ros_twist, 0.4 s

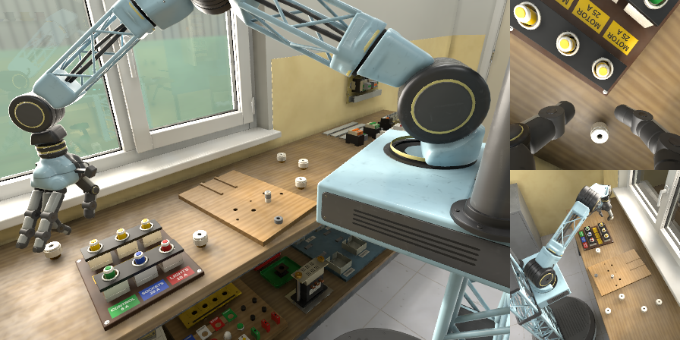R 736 441 131, -2 0 -100, -37 93 1, 49, tips 0 -38 176, 30 124 157, 0 35 178, -30 119 162. Camera -50 644 544, 60 -69 -41, -77 -64 -5

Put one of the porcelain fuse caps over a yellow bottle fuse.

twist: {linear: {x: 0.145, y: 0.084, z: -0.016}, angular: {x: 0.01, y: -0.01, z: 1.41}}
gripper: {position: 0.050}
thumb: {thumb_x: 0.000, thumb_y: 0.000, thumb_z: 0.000}
index: {index_x: 0.000, index_y: 0.000, index_z: 0.000}
middle: {middle_x: 0.000, middle_y: 0.000, middle_z: 0.000}
ring: {ring_x: 0.000, ring_y: 0.005, ring_z: -0.003}
